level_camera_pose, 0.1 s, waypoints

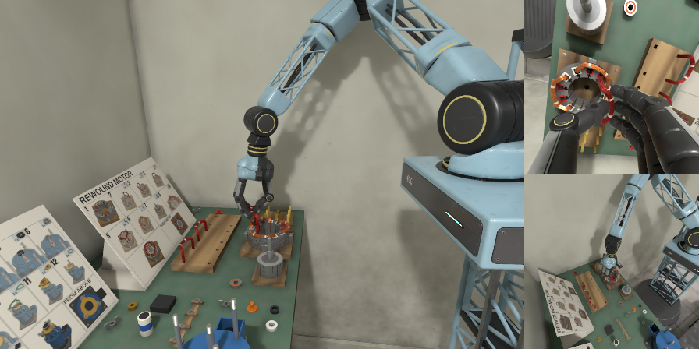R -50 394 904, -15 99 0, -99 -15 -7, 4, tips 0 -14 176, 30 6 178, 0 13 178, -30 8 177. Base. Camera 1292, -1 30 95, 100 4 0
R488598476485599500401485493004t500500500i500500500m500500500r500500500 B500500500

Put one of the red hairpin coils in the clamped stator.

R488600476485599500401485493000t500511496i500496498m500491497r500498499
